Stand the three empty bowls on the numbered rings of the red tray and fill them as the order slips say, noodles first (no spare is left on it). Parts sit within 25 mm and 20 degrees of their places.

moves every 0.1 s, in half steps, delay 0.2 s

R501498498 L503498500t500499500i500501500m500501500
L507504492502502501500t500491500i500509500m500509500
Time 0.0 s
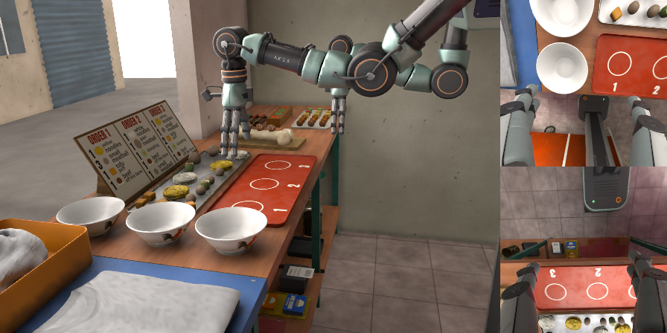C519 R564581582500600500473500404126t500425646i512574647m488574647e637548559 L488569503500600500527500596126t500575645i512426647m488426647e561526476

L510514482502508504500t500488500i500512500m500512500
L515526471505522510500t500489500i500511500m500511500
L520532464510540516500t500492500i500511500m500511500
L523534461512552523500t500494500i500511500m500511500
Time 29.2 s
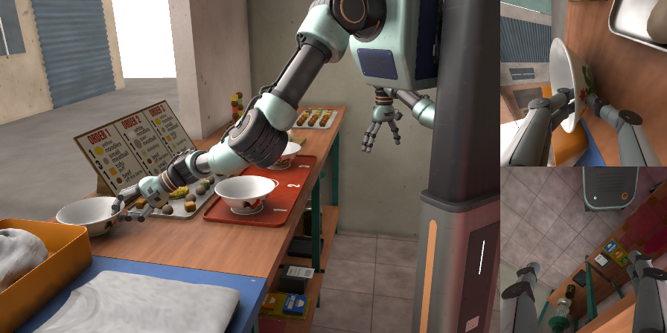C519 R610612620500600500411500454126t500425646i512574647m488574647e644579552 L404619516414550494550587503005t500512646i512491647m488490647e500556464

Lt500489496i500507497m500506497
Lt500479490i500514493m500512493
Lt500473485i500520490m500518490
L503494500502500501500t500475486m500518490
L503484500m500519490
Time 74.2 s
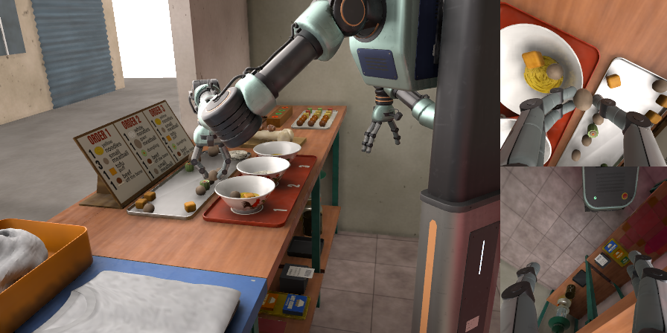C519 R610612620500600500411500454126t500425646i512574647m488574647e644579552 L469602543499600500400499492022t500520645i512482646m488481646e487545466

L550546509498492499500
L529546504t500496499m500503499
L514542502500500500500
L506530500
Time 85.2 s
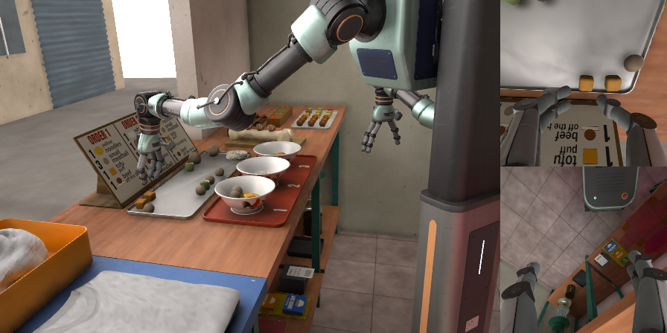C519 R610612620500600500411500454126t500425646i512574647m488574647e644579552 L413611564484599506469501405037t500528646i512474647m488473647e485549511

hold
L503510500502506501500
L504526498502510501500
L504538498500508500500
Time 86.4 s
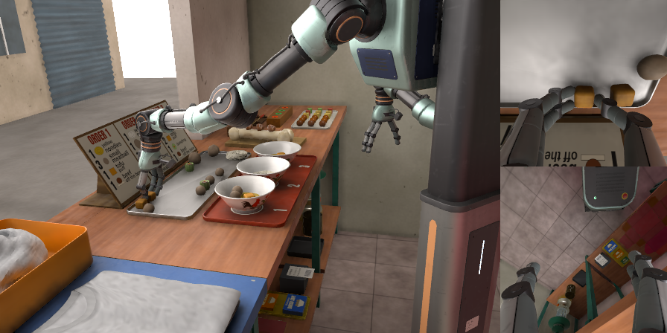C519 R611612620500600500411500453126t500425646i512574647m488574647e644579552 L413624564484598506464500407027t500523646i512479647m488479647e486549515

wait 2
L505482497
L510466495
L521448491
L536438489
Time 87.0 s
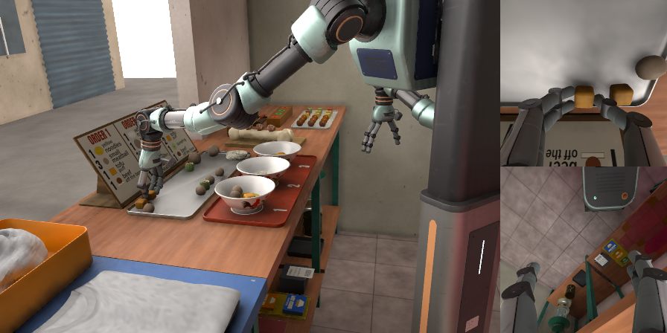C519 R610612620500600500411500453126t500425646i512574647m488574647e644579552 L413622564484598506464500407026t500522646i512480647m488480646e486549514

L546440487
L549448486
L539462489
L525476492
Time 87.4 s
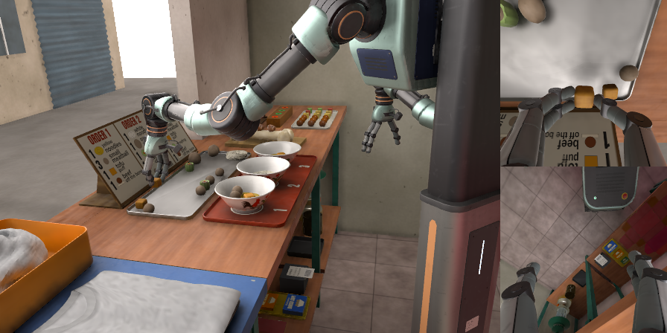C519 R610612620500600500411500454126t500425646i512574647m488574647e644579552 L421610561483598506464500407026t500522646i512480647m488480646e487553503

hold
L504496498
hold
hold
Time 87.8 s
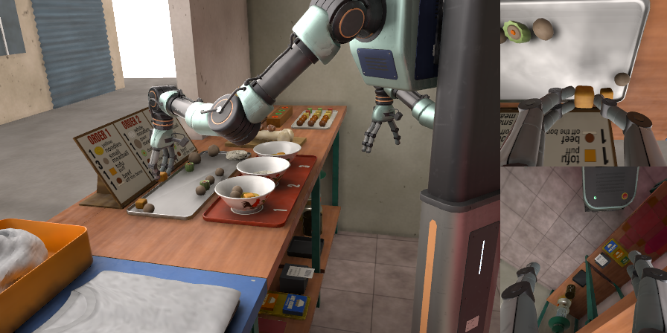C519 R611612620500600500411500454126t500425646i512574647m488574647e644579552 L425606560484598506464500407026t500522646i512480647m488480646e487553496

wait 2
B503498497
B511493490
B523484479
B534476469
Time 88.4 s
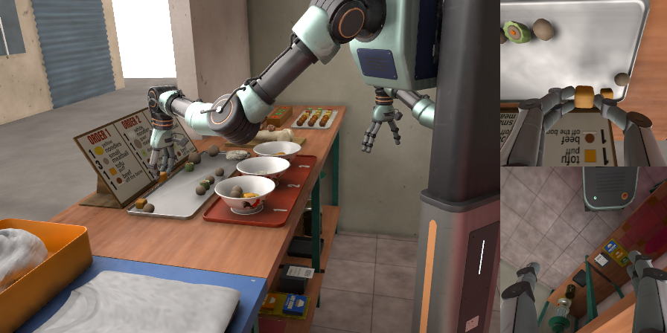C519 R611612620500600500411500454126t500425646i512574647m488574647e644579553 L425606560484598507464500407026t500522646i512480647m488480646e487553497

B543470461
B548467456
B550464454
B548465455
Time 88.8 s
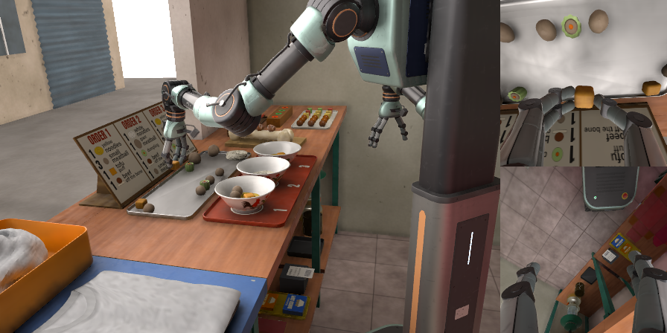C519 R622611635500600500408500461126t500425646i512574647m488574647e651579565 L432606591485598508456501410026t500522646i512480647m488480646e489553523

B542470460
B535475466
B525483476
B514491487
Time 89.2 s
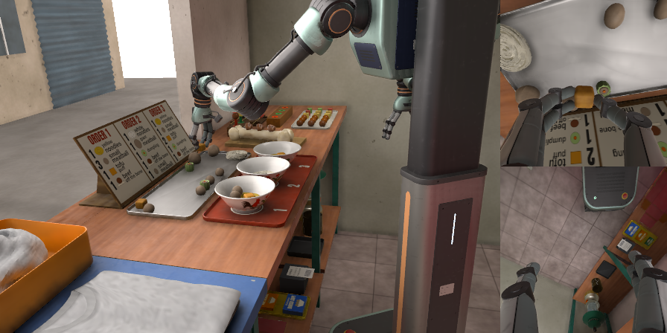C519 R643612658500600500403500474126t500425646i512574647m488574647e661579584 L449606640486599509445500417026t500522646i512480647m488480646e495553563

hold
hold
hold
hold
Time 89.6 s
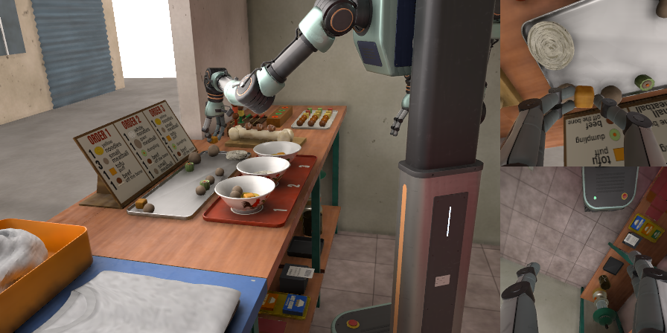C519 R652612664500600500402500478126t500425646i512574647m488574647e666579589 L457606656486598510441500419026t500522646i512480647m488480646e499553577

hold
hold
hold
hold
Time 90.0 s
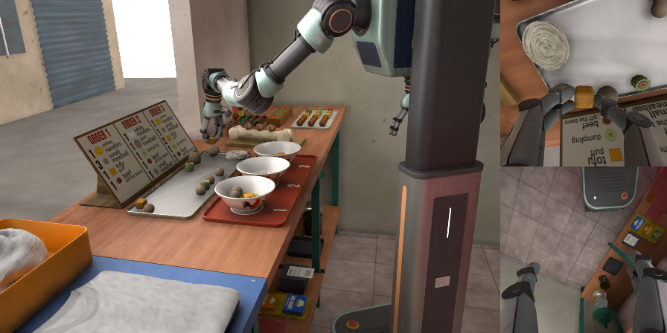C519 R651612663500600500402500478126t500425646i512574647m488574647e665579590 L456606654486598510441500419026t500522646i512480647m488480646e499553577

hold
hold
L511488496
L525480492
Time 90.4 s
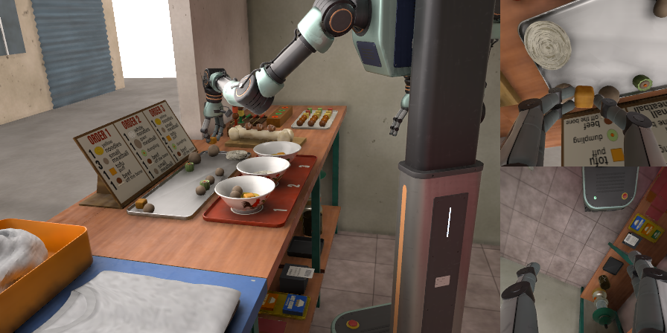C519 R651612664500600500402500478126t500425646i512574647m488574647e666579590 L456606654486598510441500419026t500522646i512480647m488480646e499553577

L548476484
L569478475
L586482468
L595486466
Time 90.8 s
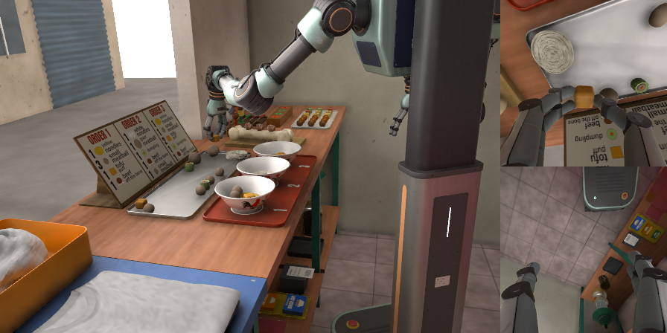C519 R651612664500600500402500478126t500425646i512574647m488574647e666579590 L461603653486598510441500419026t500522646i512480647m488480646e499554573

L601488465500498500500
L600492467
L600496467
L597500467
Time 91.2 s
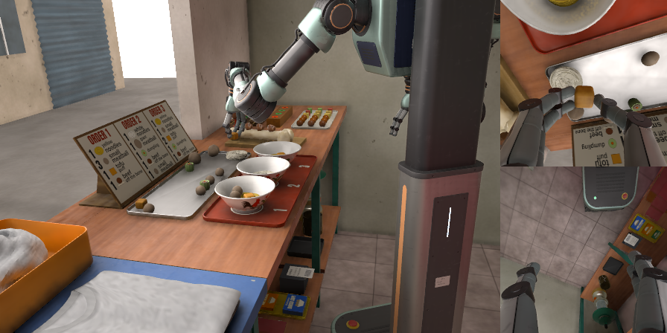C519 R651612663500600500402500478126t500425646i512574647m488574647e666579590 L480601646485598511441500419026t500522646i512480647m488480646e500557562

L590512466
L577526472
L561538478
L543546484
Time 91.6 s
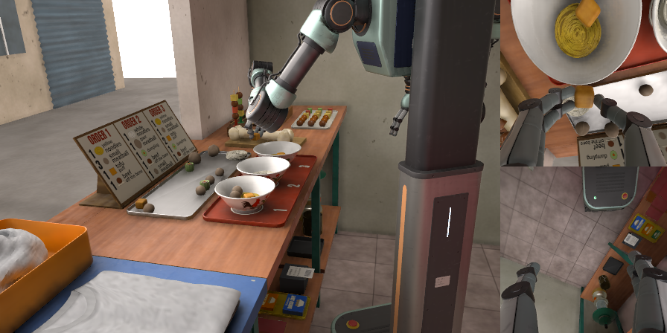C519 R651612664500600500402500478126t500425646i512574647m488574647e666579590 L500601639485598511442500419026t500522646i512480647m488480646e509564556

L523544491
L512538495t500496499i500503499m500502500
L505530497t500499500i500501500m500501500
L504520498t500501500i500499500m500499500
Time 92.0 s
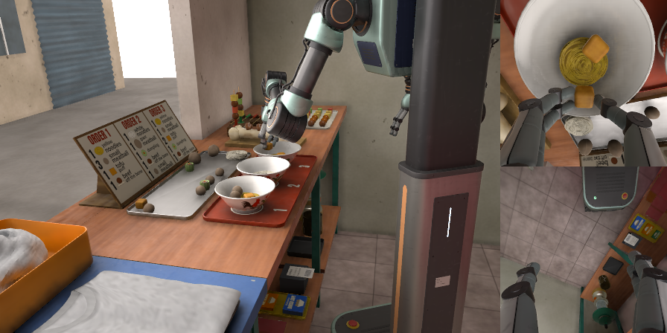C519 R651612664500600500402500478126t500425646i512574647m488574647e665579590 L510610636486598510442500419026t500522646i512480647m488480646e522571552

L501508498t500502500i500498500m500498500
Lt500503500i500496500m500497500
L501496498500498500500t500504500i500496500m500496500
Lt500503500i500496500
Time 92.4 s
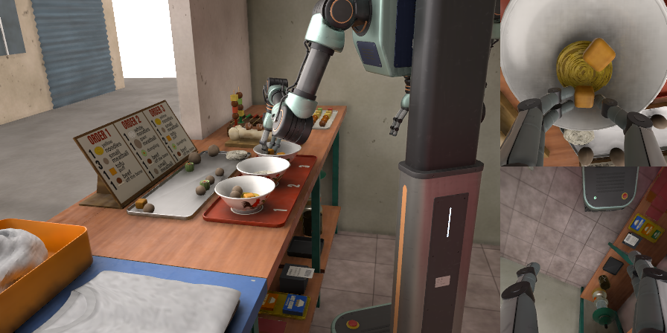C519 R651612664500600500402500478126t500425646i512574647m488574647e666579590 L510616636486598510442500419028t500524646i512478647m488478647e525572552

Lt500501500
hold
L501496498
L500482503
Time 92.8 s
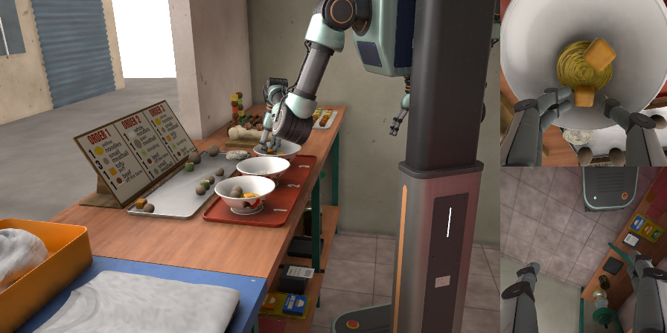C519 R651612664500600500402500478126t500425646i512574647m488574647e666579590 L510615636486598510442500418036t500527646i512474647m488475647e525572552

L502466513t500503500i500497500m500496500
L504454538500498497500t500504500
L506448563500492494500
L507454587498482487500
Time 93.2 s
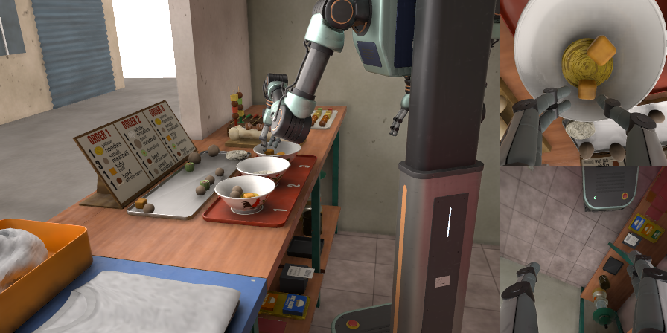C519 R651612664500600500402500478126t500425646i512574647m488574647e666579590 L510611638486598510442500418039t500529646i512472647m488473647e524572554

L508464602497472482500
L508472604494468479500
L508474604494466479500
L508476604494466479500
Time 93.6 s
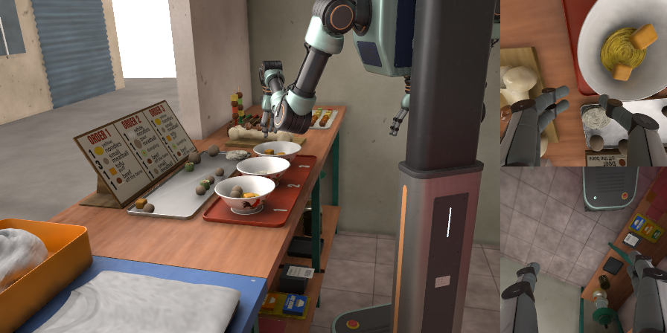C519 R651612664500600500402500478126t500425646i512574647m488574647e665579590 L512602657495600507456504410043t500531646i512471647m488471647e527572576

L509480600493468481500
L507482596492470482500
L507486587493472483500
L504492575496478489500
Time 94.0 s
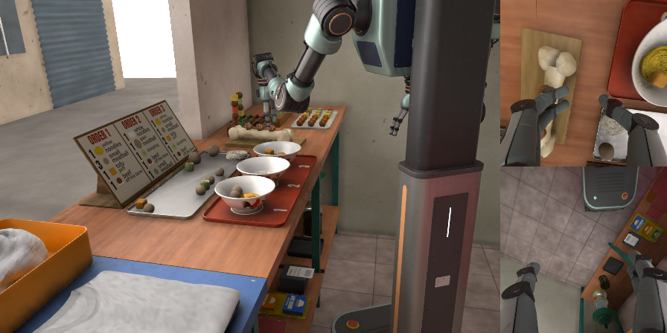C519 R651612664500600500402500478126t500425646i512574647m488574647e665579590 L514598679509600501479503402043t500531646i512471647m488471647e530562602

L504500556498488493500
L504508532500494497500
L504510517
hold
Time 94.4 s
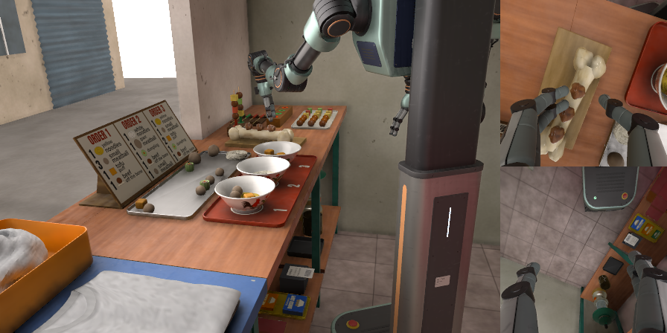C519 R651612664500600500402500478126t500425646i512574647m488574647e666579589 L515597694517598499492500400043t500531646i512471647m488471647e530548619

L500500500
hold
hold
hold
hold
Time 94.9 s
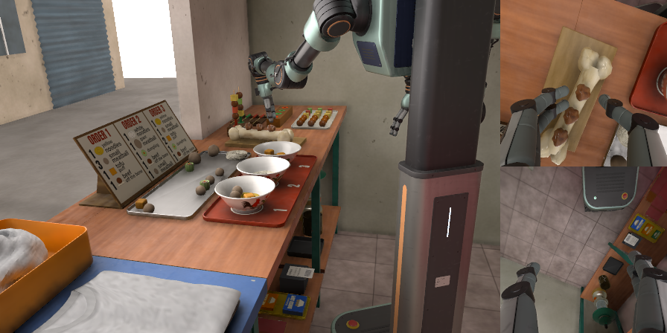C519 R651612664500600500402500478126t500425646i512574647m488574647e666579589 L515599696517599499493500400043t500531646i512471647m488471647e530546621

hold
L500498497
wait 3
L503512497
L503526497
L503538497
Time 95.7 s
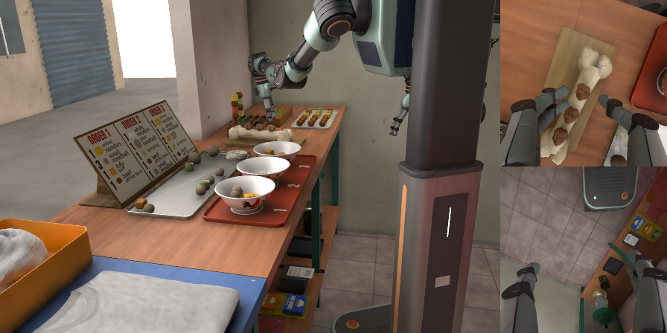C519 R651612664500600500402500478126t500425646i512574647m488574647e666579589 L515599696517599499493500400043t500531646i512471647m488471647e530546621

L503540497500500500500t500495500i500505500m500505500
L503534497t500487500i500513500m500513500
L501520498t500487500i500513500m500513500
L501506498500500500500t500496499i500503499m500503499
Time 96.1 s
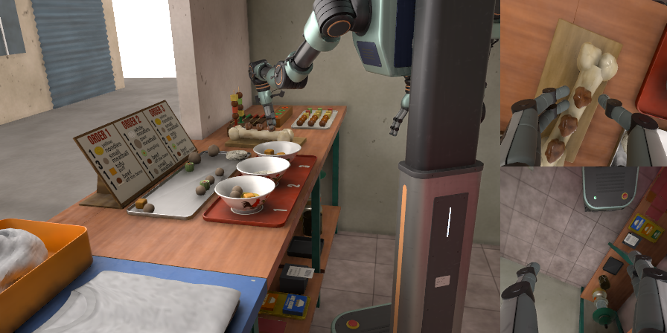C519 R651612664500600500402500478126t500425646i512574647m488574647e666579589 L515608696517598499493500400038t500528646i512473647m488473647e531546621

Lt500496498i500504498m500503498
Lt500492497i500506498m500505498
L501500496i500507498
Li500507498m500506498
